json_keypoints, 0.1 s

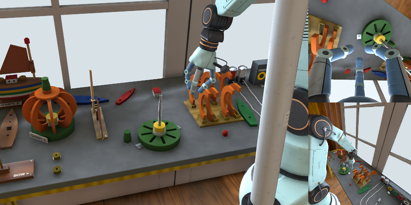R 348 49 181, 2 21 -98, 40 89 20, 28, tips 0 -23 146, 19 11 146, -18 11 146. Base. Camera -350 691 737, 69 -47 -55, -55 -84 3
{"arm": {"points": [344.5, 23.9, 298.1, 337.9, 28.0, 176.0, 357.1, 70.5, 185.7], "thumb": [0.0, -23.0, 145.8], "index": [18.6, 10.8, 145.6], "middle": [-18.1, 10.6, 145.5]}, "base": [0.0, 0.0, 0.000]}

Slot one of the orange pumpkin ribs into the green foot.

{"arm": {"points": [369.5, -21.7, 304.2, 349.7, -28.0, 184.1, 363.5, 12.2, 187.3], "thumb": [0.0, -24.0, 145.8], "index": [18.6, 10.8, 146.6], "middle": [-18.1, 10.6, 146.5]}, "base": [0.1, -0.1, 0.000]}
